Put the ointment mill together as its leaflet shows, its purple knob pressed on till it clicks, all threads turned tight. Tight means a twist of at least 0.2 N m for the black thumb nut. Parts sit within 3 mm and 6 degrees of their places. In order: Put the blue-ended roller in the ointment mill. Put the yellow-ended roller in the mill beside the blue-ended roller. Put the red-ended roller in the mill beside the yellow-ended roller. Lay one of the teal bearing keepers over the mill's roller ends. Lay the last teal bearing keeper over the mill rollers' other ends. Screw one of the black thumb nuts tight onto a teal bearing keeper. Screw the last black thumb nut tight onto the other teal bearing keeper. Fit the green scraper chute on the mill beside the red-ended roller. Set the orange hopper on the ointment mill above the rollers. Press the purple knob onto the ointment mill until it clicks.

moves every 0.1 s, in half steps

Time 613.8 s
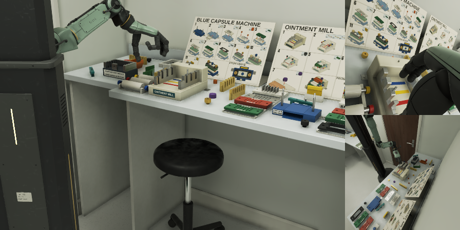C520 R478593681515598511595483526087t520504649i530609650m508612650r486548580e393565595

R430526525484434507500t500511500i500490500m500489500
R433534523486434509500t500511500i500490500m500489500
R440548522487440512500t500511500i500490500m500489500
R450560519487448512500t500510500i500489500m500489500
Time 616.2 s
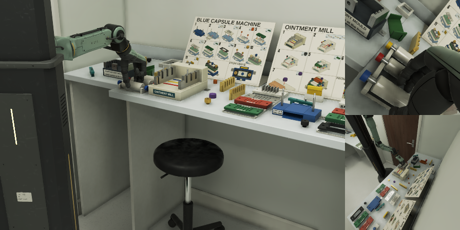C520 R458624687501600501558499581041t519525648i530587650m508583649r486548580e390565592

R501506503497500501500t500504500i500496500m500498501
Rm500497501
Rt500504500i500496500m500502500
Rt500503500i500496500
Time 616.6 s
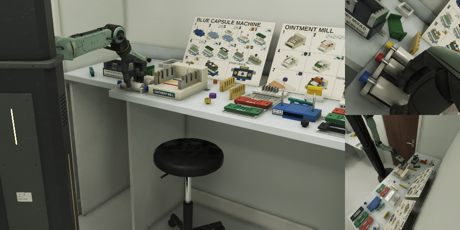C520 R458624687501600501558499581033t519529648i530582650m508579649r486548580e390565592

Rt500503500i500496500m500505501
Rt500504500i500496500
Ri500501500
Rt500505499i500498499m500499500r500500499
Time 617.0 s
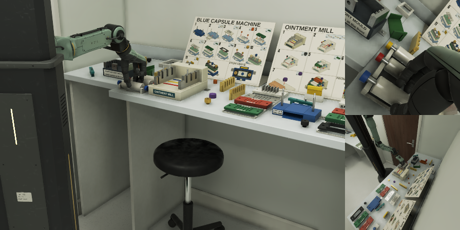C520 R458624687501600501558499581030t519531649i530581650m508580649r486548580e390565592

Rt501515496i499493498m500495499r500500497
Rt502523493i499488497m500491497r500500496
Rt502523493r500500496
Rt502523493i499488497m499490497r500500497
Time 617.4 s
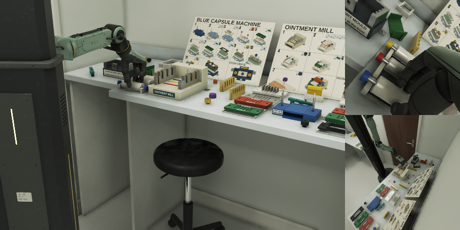C520 R458624687501600501558499581027t520533648i531579649m508579648r486548575e390565592

Rr500500497
Rr500501497
R502502501m500491497r500501497
R502484501t503524493r500501497
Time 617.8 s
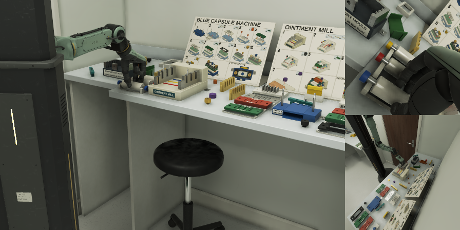C520 R458624687500600500558500581027t519533648i531579650m508579649r486549572e390565593

R502458501
R504422500506500496500r500501497
R512396496514500491500
R533392493522500483500
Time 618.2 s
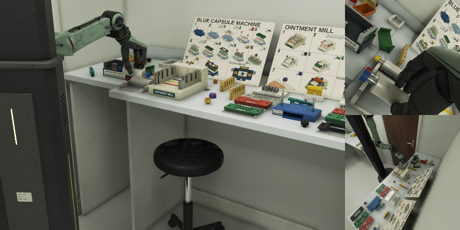C520 R461606687506600508558491581027t520533648i531579650m508579649r486550568e389565591

R559400493528500478500t502523493m499490496r500501499
R586426493525500480500
R605454495520500482500
R607478496522500481500
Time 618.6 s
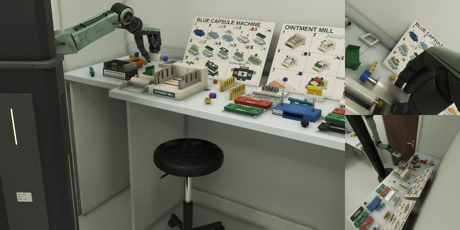C520 R481592686520595525554467577027t520533648i531579650m508579649r486551568e390565592

R599494493529500479500
R583502491529500481500
R566504491526502482500
R553506495525502484500
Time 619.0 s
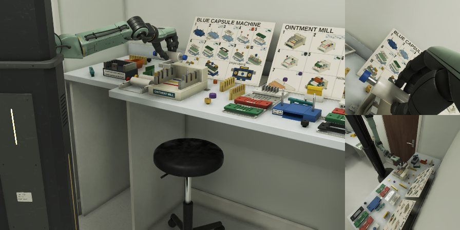C520 R499592685533584544548445568027t519533648i531579650m508579649r486551568e394565595

R549510495522500487500
R549512495518500488500
R543516495512500492500
R533516498508502495500
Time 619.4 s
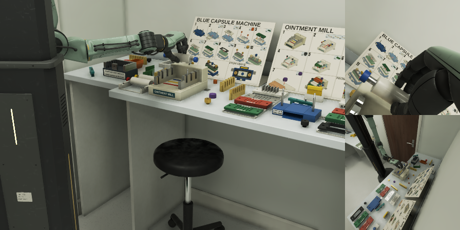C520 R508594685538576553544435562027t519533648i531579650m508579649r486551568e400565597

R518508498
hold
R498498499
hold
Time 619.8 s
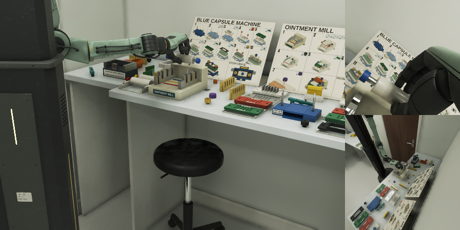C520 R511596685539574554544433560027t519533648i531579650m508579649r486551568e401564597

hold
hold
R497506501
R497514501
R498518499
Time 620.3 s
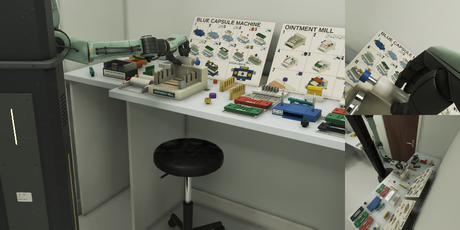C520 R511598685539574554544433560027t519533648i531579650m508579649r486551568e401564597

R500518500499498497500
R498518499
R498516499
R498520499
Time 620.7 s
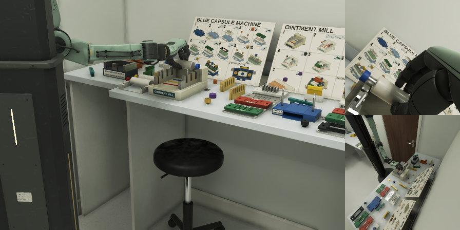C520 R510602685540574554543433561027t519533648i531579650m508579649r486551568e402564598

R500522500
R498526499
R498528499
R500530500
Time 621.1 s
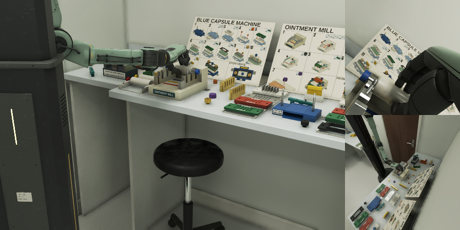C520 R510609685540574554543433561027t520533648i531579650m508579649r486551568e403564598

R500530500
R500526500
R499520497
R499510497
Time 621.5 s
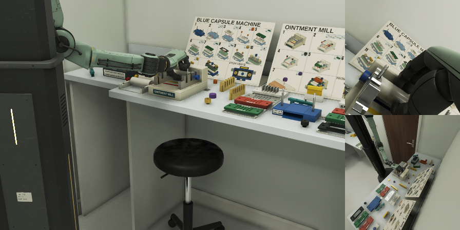C520 R510614685540574554543433561027t520533648i531579650m508579649r486551568e405564599

hold
R500500500
hold
Rt502517496i499491498m500492497
Rt501506499i499497499m500497499
R498500499t500499500i500501500m500501500
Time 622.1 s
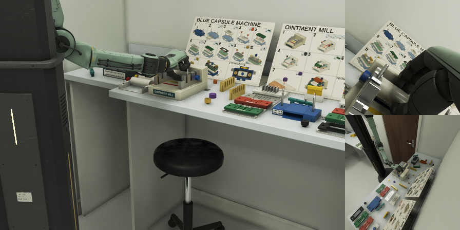C520 R511614685540574554543433561028t520532649i531579650m508579649r486551568e405564599

R498500499500498500500
R498500499i500501500m500501500
Rt500499500i500501500m500501500
R497496497t500497500i500503500m500503500
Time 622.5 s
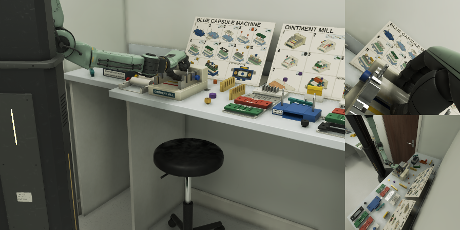C520 R510614685539574554542433561031t520531648i531581650m508581649r486551568e405564599

R489480485t500494500i500505500m500505500r500499503
R482462476500502500500t500496500r500498507
R478446479497502501500r500497508
R476438489494502504500r500499507
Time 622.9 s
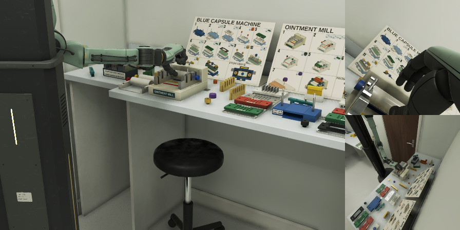C520 R506605681539575553543434562041t519526648i531586650m508586649r486548575e398565596

R477444504491500507500r500500505
R479458515488500508500r500500503
R477468521486500509500
R474472524483500511500r500500501
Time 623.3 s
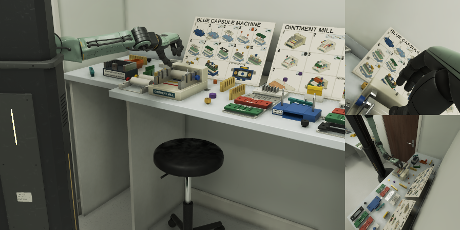C520 R501596684534583545547444568041t519526648i531586650m508586649r486548579e395565595

R470476527480500512500
R465480536478500513500
R457484545477500515500
R439490562476500517500
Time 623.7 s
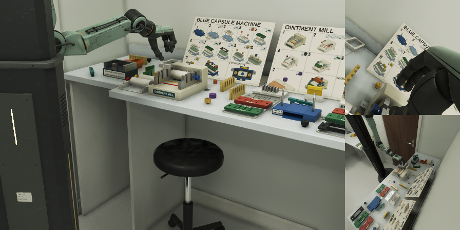C520 R493593690526591532552459575041t519526648i531586650m508586649r486549580e397565597

R424496580478500519500
R417510586479500520500
R421528583479500520500
R436556572474498522500
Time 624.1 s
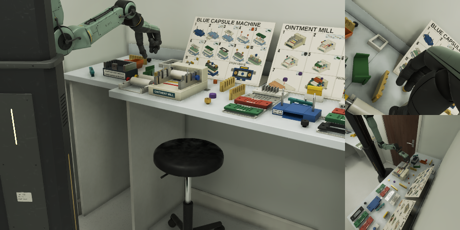C520 R474597709511598514557483580041t519526648i531586650m508586649r486549580e402564606

R455574556472498523500
R475570531479500515500
R489554511490500509500
R497528501
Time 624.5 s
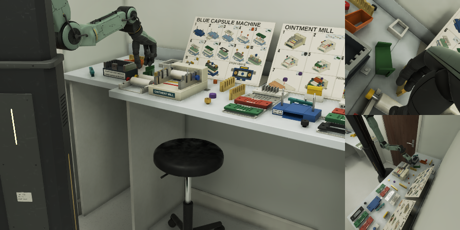C520 R468611715500600500558500582041t519526648i531586650m508586649r486549580e406561616

hold
R501500498500500500500
hold
R499504502m500501500
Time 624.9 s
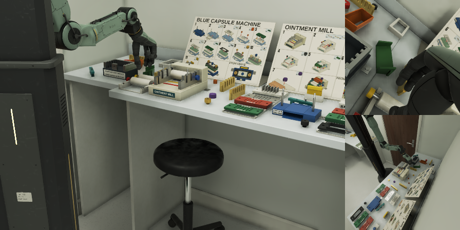C520 R468611715500600500558500582041t519526648i531586650m508586649r486549580e407561616

R499518502t500504500i500498500m500499500r500500499
R500534500t500501500i500499500r500499500
R502544501t500505500i500497500m500498500r500500499
R502546501t500498500i500501500m500500501r500500501
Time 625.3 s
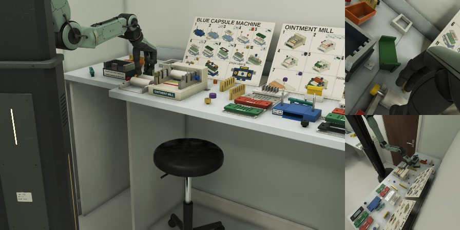C520 R469619715500600500558500582036t520530648i531584650m508585649r486548579e407561617

R500542500i500501500
R500534500m500501500
R500518500
hold
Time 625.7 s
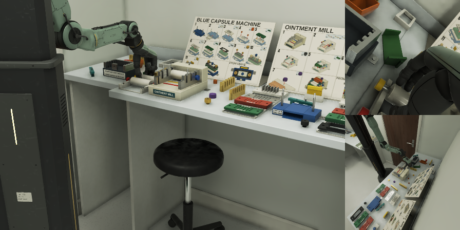C520 R469625715500600500558500582040t519527648i531586650m508586650r486548580e407561617

R498500499
hold
Rt500502500i500498500m500498500
Rt500504500i500495500m500495500
Rt500504500i500495500
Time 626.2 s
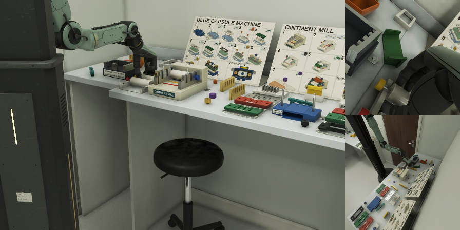C520 R468625715500600500558500582036t520529648i531583650m508584650r486548580e407561617

Rt500504500i500495500m500495500
Rt500503500i500501500m501500500
Rt500504499i499497499m500498499r500500499
Rt501514497i499492498m500493498r500500497
Rt502523493i498486496m499488495r500500496
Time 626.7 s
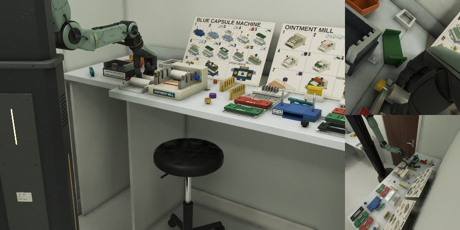C520 R468625715500600500558500582030t520532648i531581650m508581650r486548579e407561617

Rt502525492i498486496m499487495r500500496
Rt502526492i498485496m499487495r500500497
Rr500500497
Rr500501497
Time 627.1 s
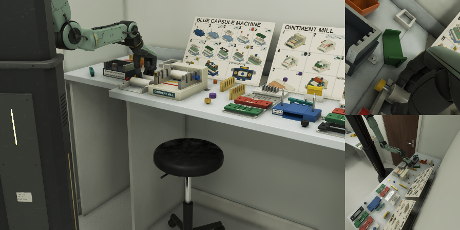C520 R468625715500600500558500582028t519533648i530580650m508580649r486549574e407561617

Ri499486496r500501497
R500494500r500501497
R500472500
R501442498501500498500r500501497
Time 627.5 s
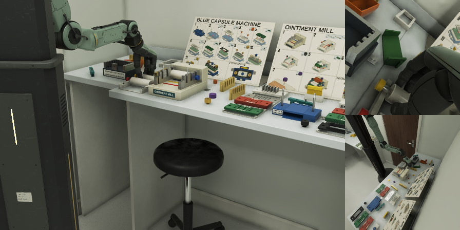C520 R468623715500600500558500582028t519533648i531579650m508580649r486550570e407561616

R505408491509500493500
R512390479520500486500
R530390460529500479500r500501499
R549408440533500474500
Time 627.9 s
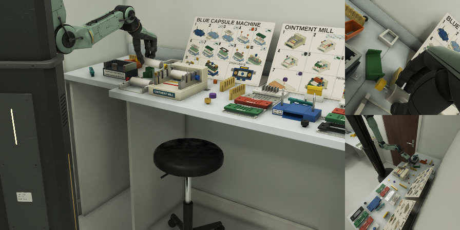C520 R472601711510599514557483580028t519533648i531579650m508579649r486551568e402563608

R567442421531500475500
R575472416528500477500
R564494428527500480500
R547504445524500483500
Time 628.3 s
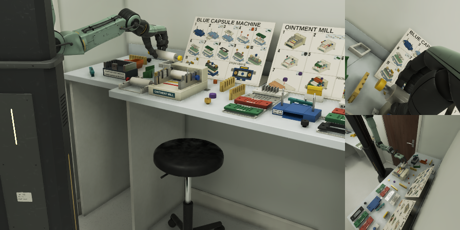C520 R487593695525590536551456574028t519533648i531579650m508579649r486551568e395565596

R536510456521502485500
R531512463518502486500
R527516468518500488500
R527518470515500489500
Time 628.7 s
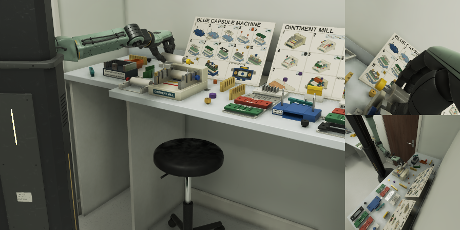C520 R495595687534580549546440566028t520533648i531579650m508579649r486551568e391565593

R523522473512502492500
R519526479509502493500
R511526487
R504516495501500498500
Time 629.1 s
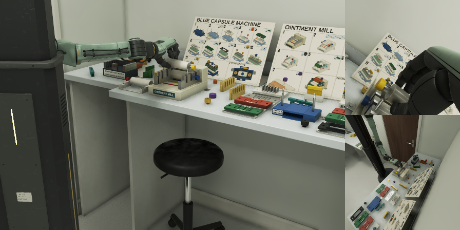C520 R499601683538575554544434561028t520533648i531579650m508579649r486551568e392565593

R501504498501500498500
hold
R498498499
hold
hold
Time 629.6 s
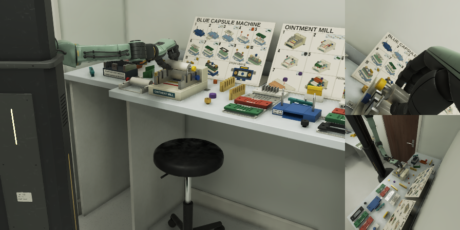C520 R499601683539575554544433560028t520533648i531579650m508579649r486551568e392565593

R497498501
hold
hold
hold
R498500499497502497500
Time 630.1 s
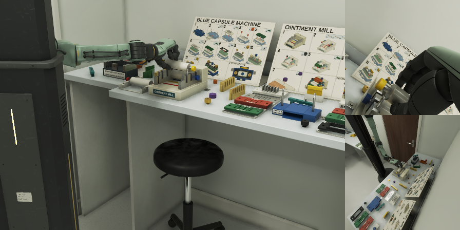C520 R499601683539575554544433561028t520533648i531579650m508579649r486551568e392565593

R498502499496504494500
R496502499495506492500
R496502499495506492500
R497504501
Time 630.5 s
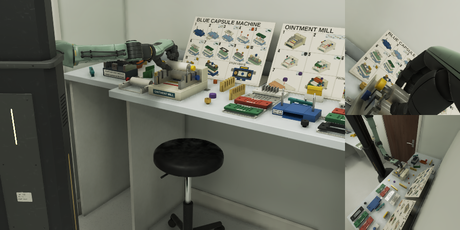C520 R499602683545574550543433561028t520533648i531579650m508579649r486551568e390565592

R500506500499502497500
R500512500m500489496
R498518499
R498524499
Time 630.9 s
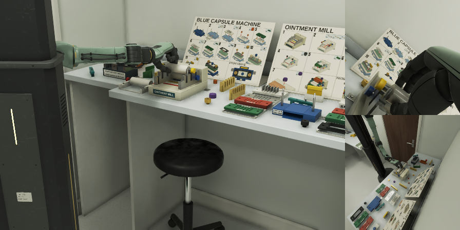C520 R499606683546574549543433561028t520533648i531579650m509579649r486551568e390565592

R500528500
R500530500
R500528500
R500524500
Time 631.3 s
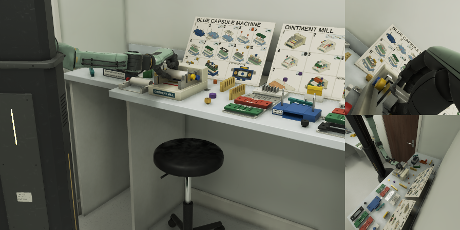C520 R499612683546574549543433561028t520533648i531579650m509579649r486551568e392565593

R498520499
R499510497
R500502500
hold
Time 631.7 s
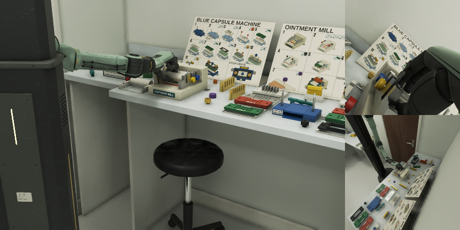C520 R499614683546574549543433561028t520532648i531579650m509579649r486551568e393565594

hold
R498500499500498500500t501520494i499490497m499492497
Rt500507498i500497499m500497499
R499498497t500499500i500501500m501500500
R499498497500498500500m500501500
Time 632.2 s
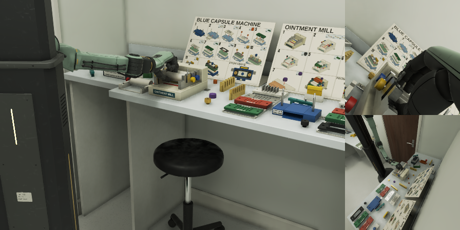C520 R499614683545574550542433561029t520532648i531580650m508580649r486551568e393565594

hold
R497496497t500499500i500501500m500501500
R488482487t500497500i500503500m500503500
R480466479500502500500t500494500i500506500m500506500r500499503
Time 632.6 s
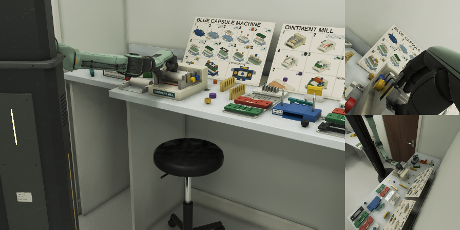C520 R498613681545574550542433562033t520529649i531582650m509582650r486551568e391565593

R477450481497504501500t500495500r500498507
R480442486497502503500r500497508
R481446493494500504500r500498507
R483458500493498508500r500499505
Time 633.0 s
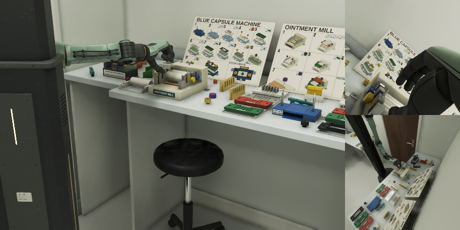C520 R493601678544576547544436563043t520525649i531587650m509587650r486548576e384565589

R480464507490498509500
R476468512487500510500
R470470516486500514500r500500501
R460476521483498515500
